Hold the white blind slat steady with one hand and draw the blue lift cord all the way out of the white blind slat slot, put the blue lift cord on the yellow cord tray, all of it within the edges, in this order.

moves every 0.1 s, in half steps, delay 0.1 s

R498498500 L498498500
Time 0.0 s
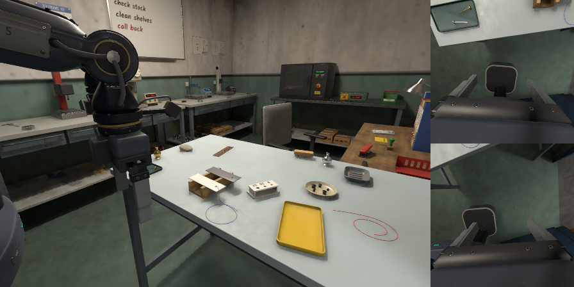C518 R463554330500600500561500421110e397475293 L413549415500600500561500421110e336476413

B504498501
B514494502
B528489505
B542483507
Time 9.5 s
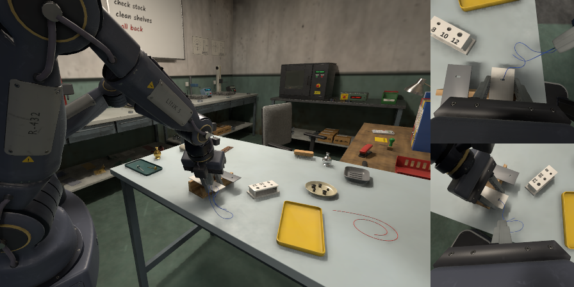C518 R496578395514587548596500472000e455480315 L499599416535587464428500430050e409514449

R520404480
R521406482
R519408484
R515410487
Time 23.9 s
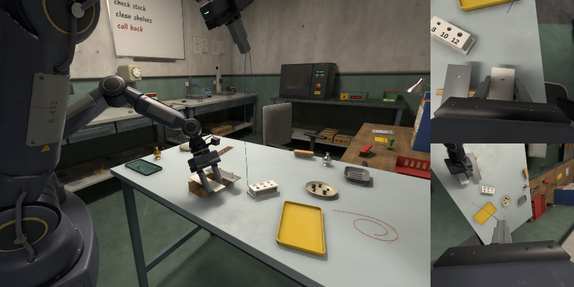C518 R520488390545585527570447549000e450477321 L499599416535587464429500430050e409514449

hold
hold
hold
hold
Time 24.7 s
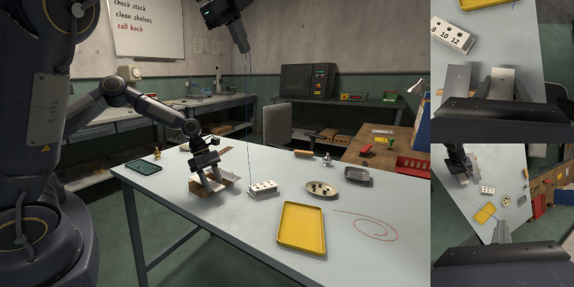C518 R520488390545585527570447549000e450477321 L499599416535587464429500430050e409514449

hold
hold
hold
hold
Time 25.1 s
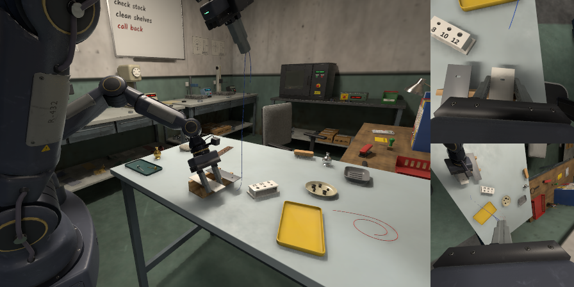C518 R520488390545585527570447549000e450477321 L499599416535587464429500430050e409514449

hold
hold
hold
hold
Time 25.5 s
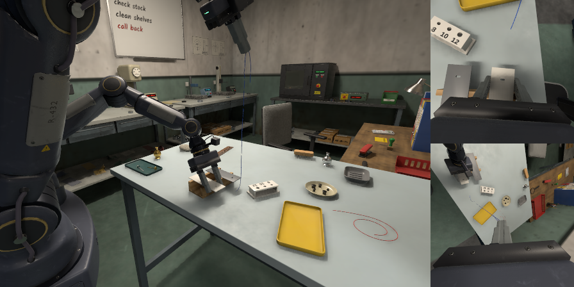C518 R520488390545585527570447549000e450477321 L499599416535587464429500430050e409514449

hold
hold
hold
hold
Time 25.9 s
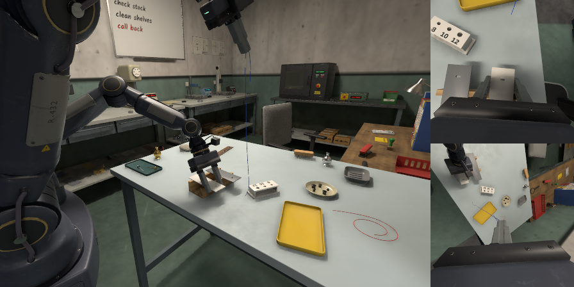C518 R520488390545585527570447549000e450477321 L499599416535587464429500430050e409514449

R500498498500500498500 L498498500500500500524
R503498494
R511500489500500496500
R517502485500500496500
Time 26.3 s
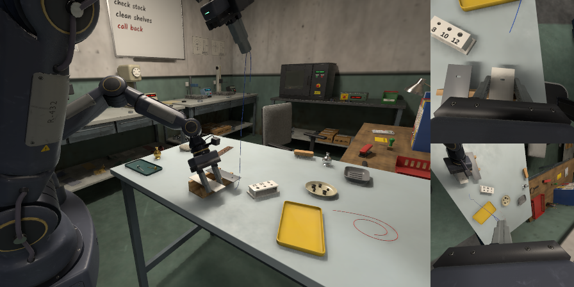C518 R520488389546585527569447549000e450477321 L499599416535587464429500430056e409514449

R526502480500502494500
R534502475499502492500
R544504470499502490500
R551506464499500490500 L496498500
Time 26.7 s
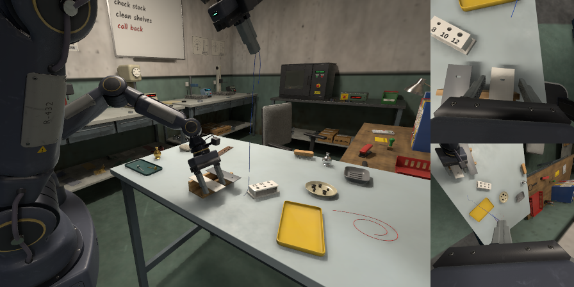C518 R526489385549583526567444549000e450477319 L499599416535587464429500430074e409514449

R559506459499500488500 L494492502
R566506452499502486500 L491482507
R566506452499502486500 L485466513
R566506452497502486500 L480450520
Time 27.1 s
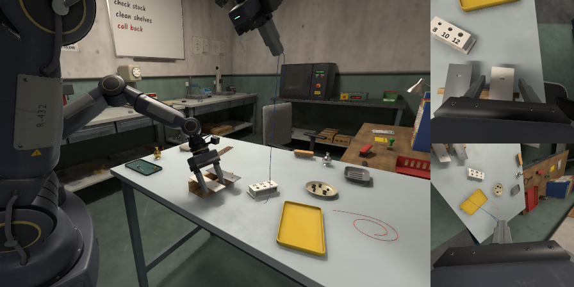C518 R539491377556579525563440549000e451478317 L499597417535587464428500430074e408513449

R561506457497502486500e519510490 L472438526
R553506462499502488500e517510491 L466434529
R545504466499502490500 L461430537
R538502471499500490500 L455434542
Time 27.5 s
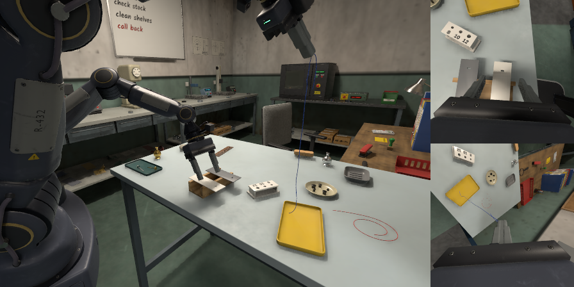C518 R552492368563574523558435549000e454480315 L494586422535587464429500430074e401506451

R528500480499500492500 L457448540
R523502482500502494500 L461460535
R515500489 L472472526
R507500491500500498500 L481482518
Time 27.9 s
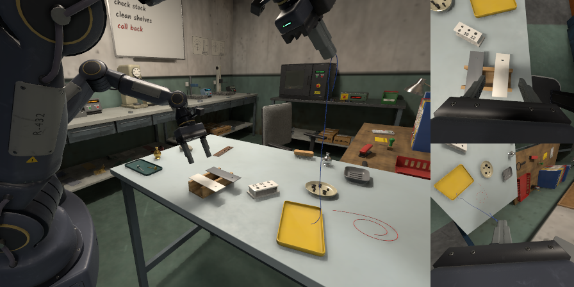C518 R559493363567571523555433549000e456481314 L486575430535587464429500430074e390500455

R502498496
R498498498500500498500
R496496500
hold
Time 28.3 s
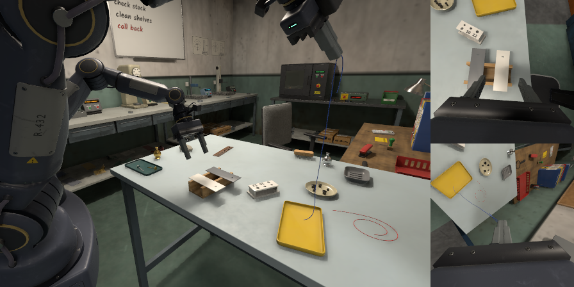C518 R561493362567570523555432549000e456481314 L484573432535587464429500430074e388499455

L496498500
hold
hold
hold
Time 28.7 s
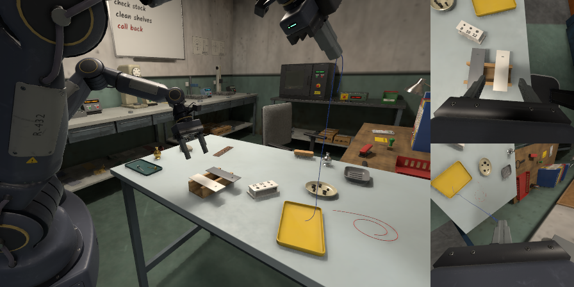C518 R560493362568570522554432549000e456481314 L484573432535587464429500430074e388499455

hold
hold
hold
hold
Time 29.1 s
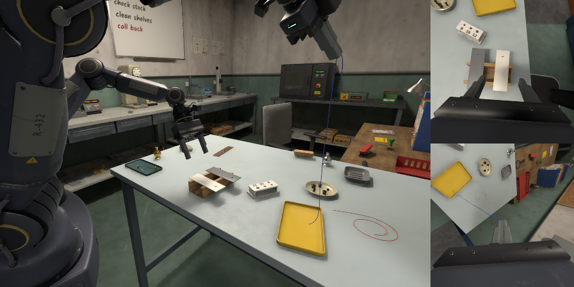C518 R560493362568570522554432549000e456481314 L484573432535587464429500430074e388499455

hold
hold
hold
hold
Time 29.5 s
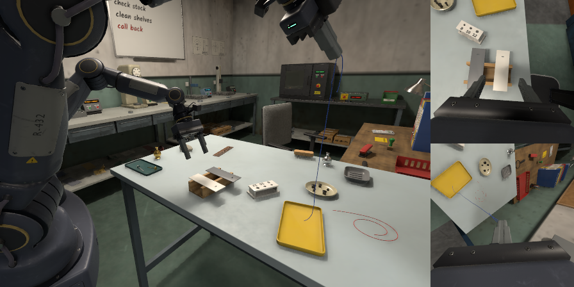C518 R560493362568570522554432549000e456481314 L484573432535587464429500430074e388499455

hold
hold
hold
hold
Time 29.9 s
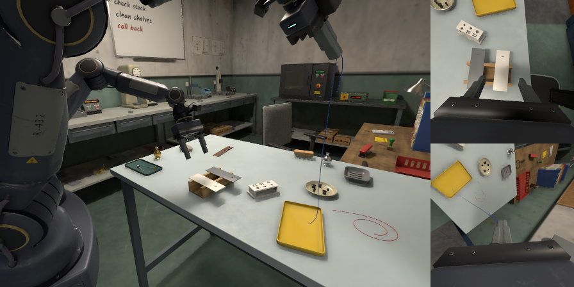C518 R560493362568570522554432549000e456481314 L484573432535587464429500430074e388499455

hold
hold
hold
hold
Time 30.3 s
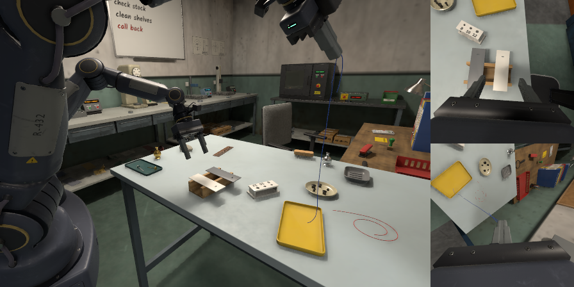C518 R560493362568570522554432549000e456481314 L484573432535587464429500430074e388499455

hold
hold
hold
hold
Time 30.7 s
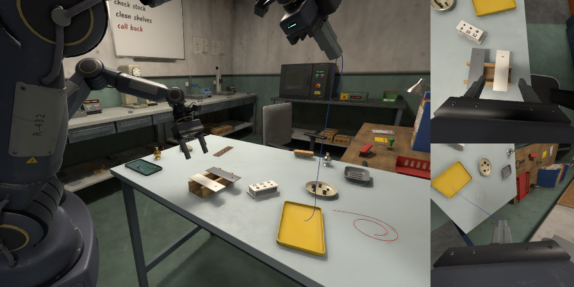C518 R560493362568570522554432549000e456481314 L484573432535587464429500430074e388499455

hold
hold
hold
hold
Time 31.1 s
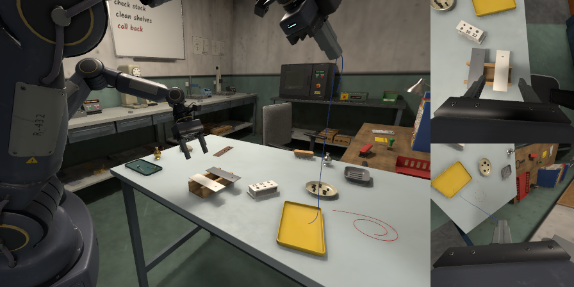C518 R560493362568570522554432549000e456481314 L484573432535587464429500430074e388499455

hold
hold
hold
hold
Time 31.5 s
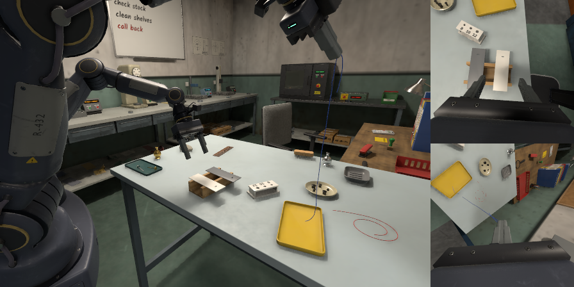C518 R560493362568570522554432549000e456481314 L484573432535587464429500430074e388499455

hold
hold
hold
hold
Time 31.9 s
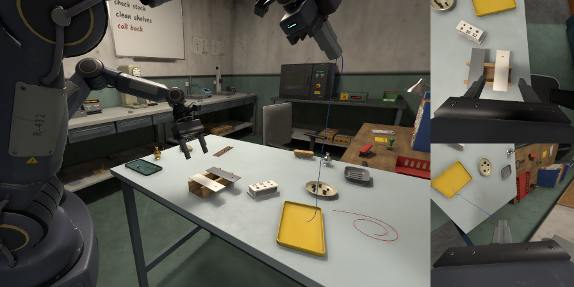C518 R560493362568570522554432549000e456481314 L484573432535587464429500430074e388499455

hold
hold
hold
hold
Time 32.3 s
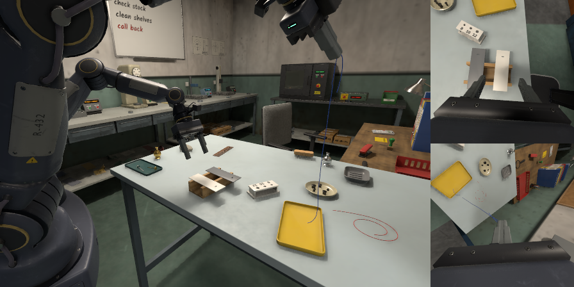C518 R560493362568570522554432549000e456481314 L484573432535587464429500430074e388499455

hold
hold
hold
hold
hold
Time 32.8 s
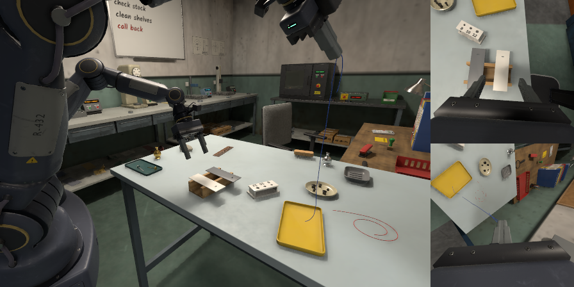C518 R560493362568570522554432549000e456481314 L484573432535587464429500430074e388499455

hold
hold
hold
hold
hold
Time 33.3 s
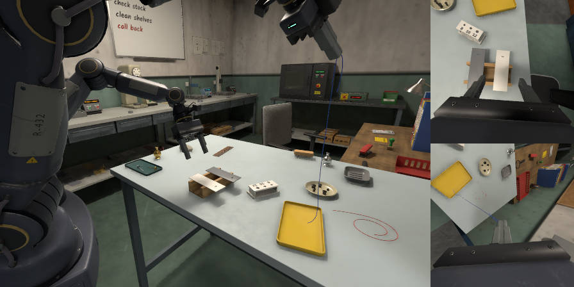C518 R560493362568570522554432549000e456481314 L484573432535587464429500430074e388499455

hold
hold
hold
hold
hold
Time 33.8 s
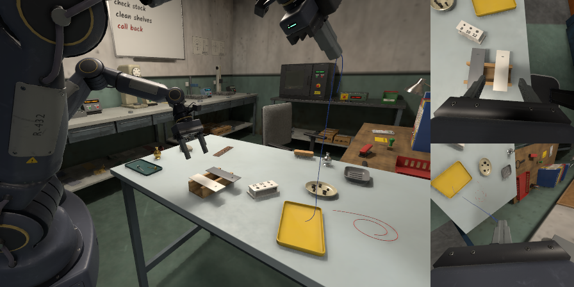C518 R560493362568570522554432549000e456481314 L484573432535587464429500430074e388499455

hold
hold
hold
hold
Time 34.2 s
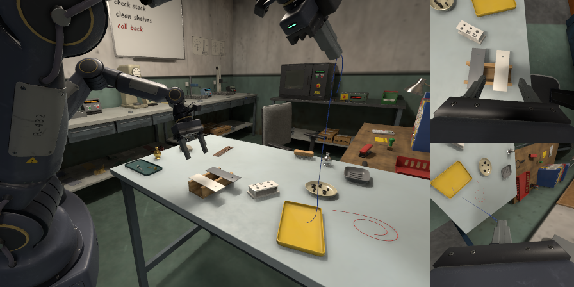C518 R560493362568570522554432549000e456481314 L484573432535587464429500430074e388499455

hold
hold
hold
hold
hold
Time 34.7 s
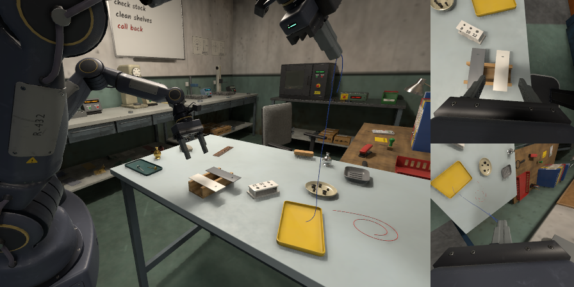C518 R560493362568570522554432549000e456481314 L484573432535587464429500430074e388499455

hold
hold
hold
hold
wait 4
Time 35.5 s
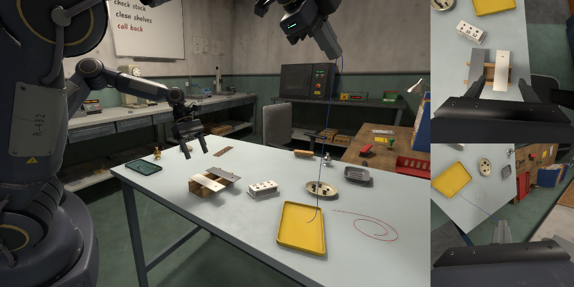C518 R560493362568570522554432549000e456481314 L484573432535587464429500430074e388499455

hold
hold
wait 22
R494498500
R494504504
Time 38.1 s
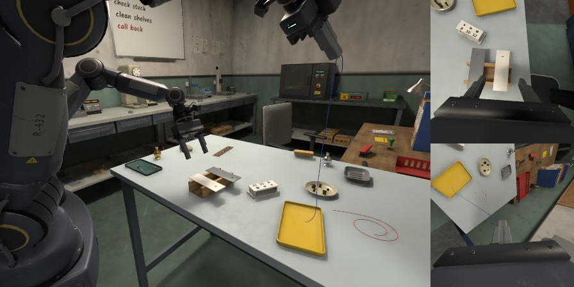C518 R560493362568570522554432549000e456481314 L484573432535587464429500430074e388499455

R493512509
R491528519498500502500
R490542527498500504500
R503552536498500506500
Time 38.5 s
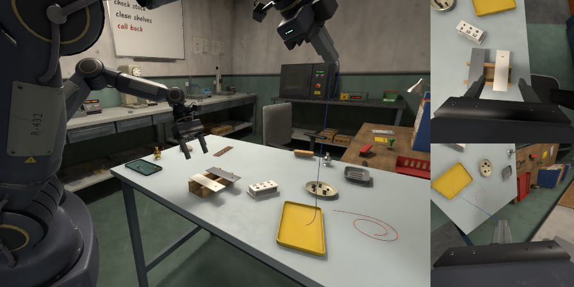C518 R559497364567571522555433550000e456481314 L484573432535587464429500430074e388499455

R517556539501504508500
R528558544505508508500
R530558546511514507500
R528554544515516507500
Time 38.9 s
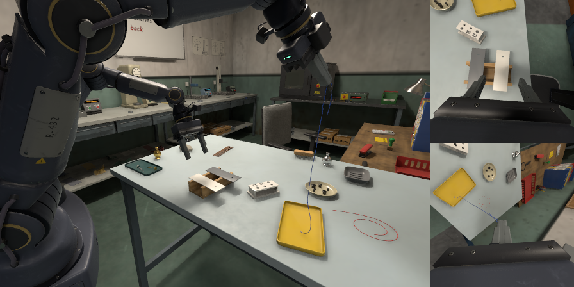C518 R563508372564574521560435547000e461483318 L484573432535587464429500430074e388499455

R524554546515518507500
R512554549513518509500
R498556550513518511500
R479556538509518517500
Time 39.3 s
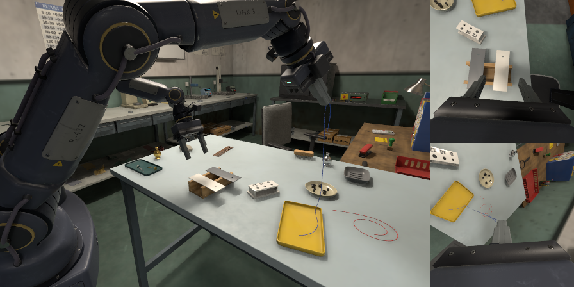C518 R569520381562576520568435533000e468488325 L484573432535587464429500430074e388499455

R460558525508520521500
R452556500508520521500
R452558480510520519500
R460558457509520517500
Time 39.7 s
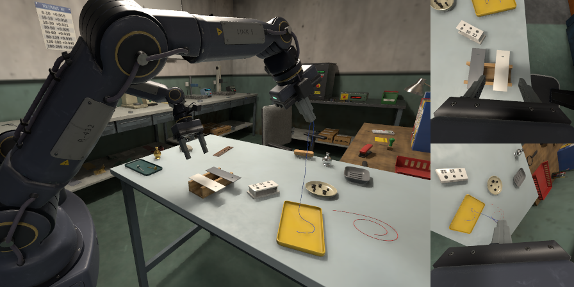C518 R563532387554582518580443519000e469489328 L484573432535587464429499430074e388499455

R470556450509520515500
R474554446507522513500
R476556448507522513500
R480554447507520513500
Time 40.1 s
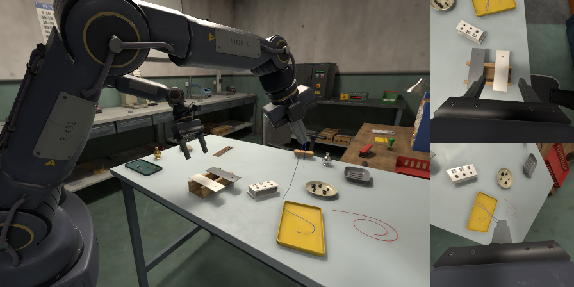C518 R556545377548587515587451502000e465486322 L484573432535587464429500430074e388499455

R490556447507520513500
R508556453507522513500
R525556466507522513500e538530499
R537556487505522514500
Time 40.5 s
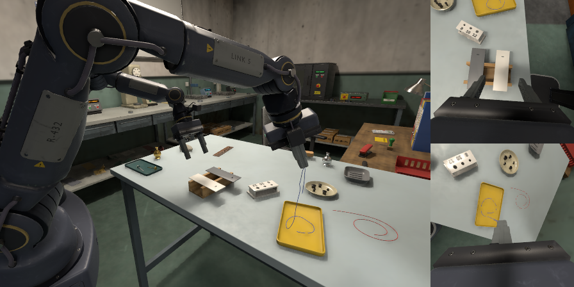C518 R555556367542590514591460486000e465486318 L483573432535587464429500430074e388499455

R541558507505522512500
R535554529507520509500
R529554542507522507500
R522554550506520505500
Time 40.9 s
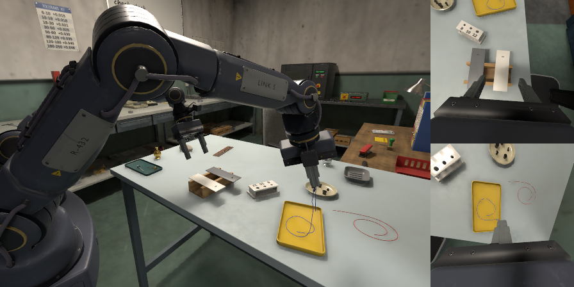C518 R564570368535593512590470468000e478498325 L484573432535587464429500430074e388499455

R518552553506518503500
R516552553
R512554551
R496556548498500502500
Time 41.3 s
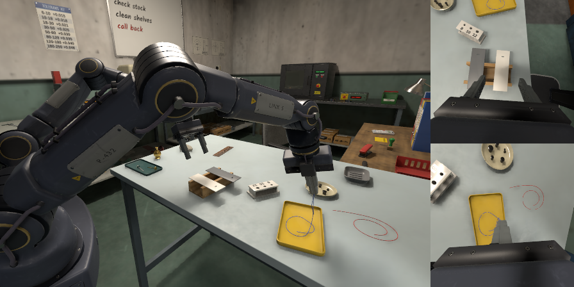C518 R568580378533594511587474458000e483504332 L484573432535587464429500430074e388499455

R479556540497500506500
R463558517495500514500
R457562493494500521500
R465554471493500519500
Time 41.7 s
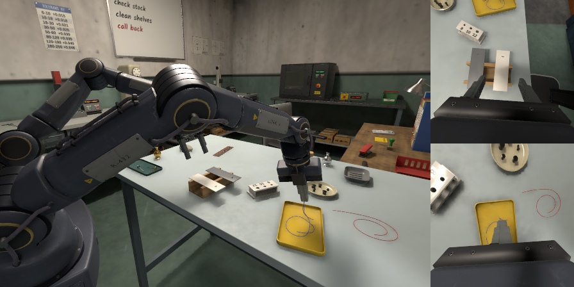C518 R564594385526596509589479459000e487512338 L484573432535587464429500430074e388499455

R475546464495500514500
R486530471497500510500
R492518481
R495508492
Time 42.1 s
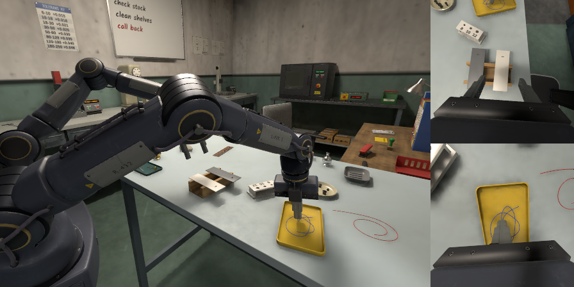C518 R560603379517598506590487459000e489515336 L484573432535587464429500430074e388499455

hold
R498498498
hold
hold
hold
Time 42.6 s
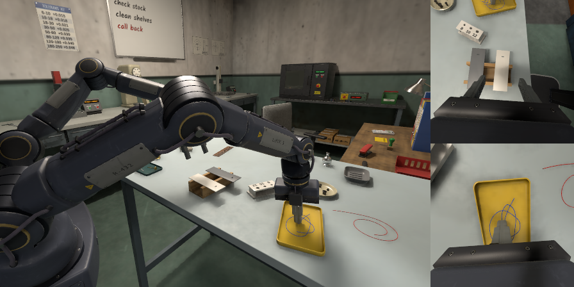C518 R560604379517598506590487459000e489515336 L484573432535587464429500430074e388499455

R498496500
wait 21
R498498500500500500520
hold
hold
hold
hold
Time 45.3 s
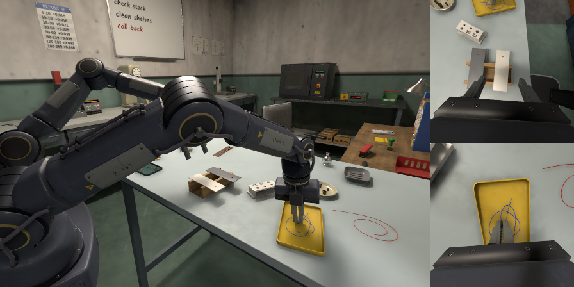C518 R560604379516598506590487459011e489515336 L484573432535587464429500430074e388499455

hold
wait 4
R498492498
R496484498
R496468498
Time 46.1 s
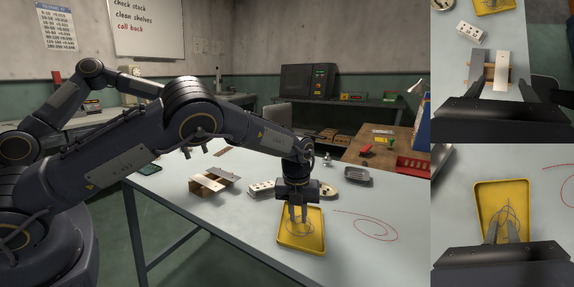C518 R560604379516598506590487459020e489515336 L484573432535587464429500430074e388499455

R494452500
R490436499
R482426495
R473420490500500500506
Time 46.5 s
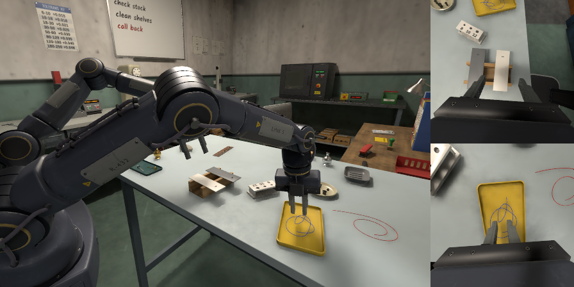C518 R559593378517598506590487459020e485508334 L484573432535587464429499430074e388499455

R463418487
R459424485500500500509
R461432487
R469450488
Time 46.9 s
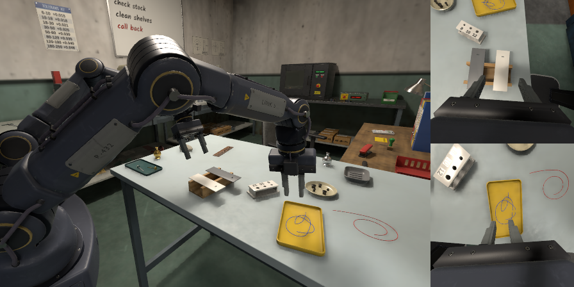C518 R553579376517598506590487459029e479499331 L484573432535587464429499430074e388499455

R477466492
R488482495
R494492498
hold
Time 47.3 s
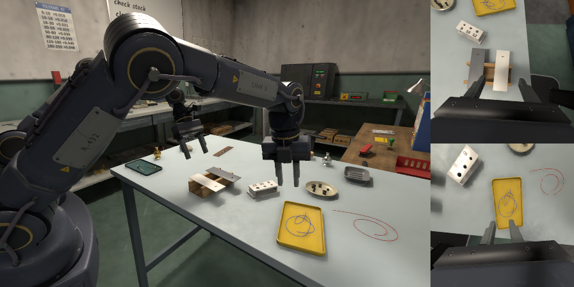C518 R548571374517598506590487459029e475494328 L484573432535587464429500430074e388499455

hold
hold
hold
hold
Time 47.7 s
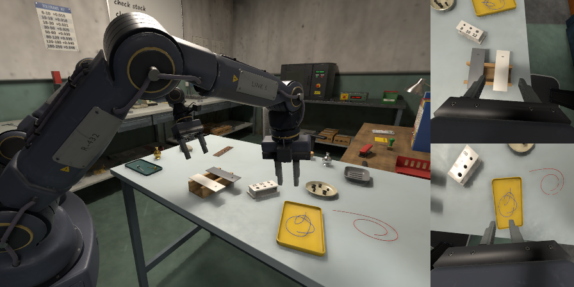C518 R548571374517598506590487459029e475494328 L484573432535587464429500430074e388499455

hold
hold
hold
hold
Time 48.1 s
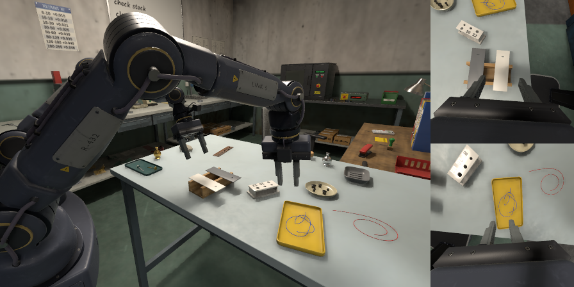C518 R548571374517598506590487459029e475494328 L484573432535587464429500430074e388499455

done
